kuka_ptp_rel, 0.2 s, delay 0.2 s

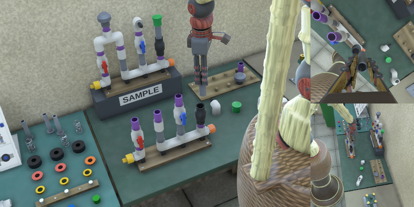R joints -15 12 22 118 -2 28 -36, 456 112 300, 0 -1 -100, 79 -61 1, 24. Torso joints 411. Base. Camera -493 565 1087, 73 -21 -65, -34 -94 -9

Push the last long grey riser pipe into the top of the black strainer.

PTP_REL {A1 -0.40, A2 0.33, A3 0.41, A4 0.04, A5 0.01, A6 -0.79, A7 0.39}
GRIP(0.0)
